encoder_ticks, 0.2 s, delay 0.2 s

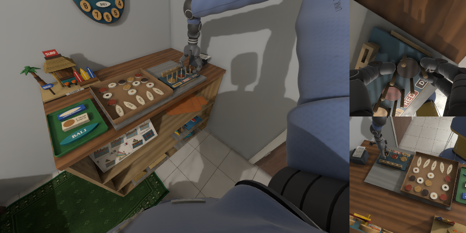R joints 123 30 -133 81 -69 31 -99, 904 -318 43, 1 0 -100, -58 -82 -1, 48, tips 0 -36 159, 15 34 160, -15 35 161. Torso joints 462. Base. Camera 134 -23 456, 65 -15 -74, -23 -97 0
3449,2387,531,2969,1263,2402,927,48,0,-36,159,15,34,160,-15,35,161,462,0,0,2048

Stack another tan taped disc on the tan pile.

3486,2370,533,2960,1235,2438,943,49,0,-36,159,15,34,160,-15,36,161,460,0,0,2048
